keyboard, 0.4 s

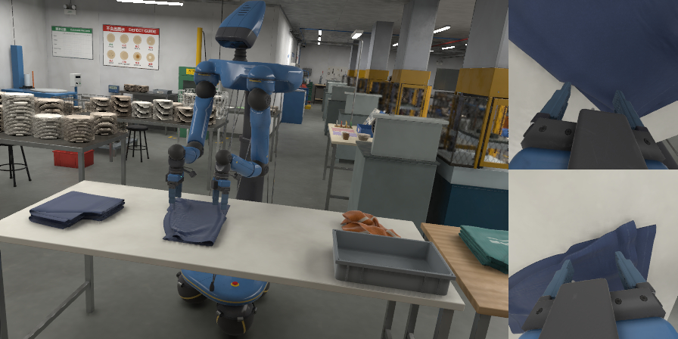R -326 636 1803, 0 100 1, 14 -1 99, 80. L -112 641 1766, -2 99 -13, -50 10 86, 80. Base. Camera 687, 2 25 97, 100 -8 0

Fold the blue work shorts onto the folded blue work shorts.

R> d8 f1 s32 L> f1 s27 i3 e13 l1
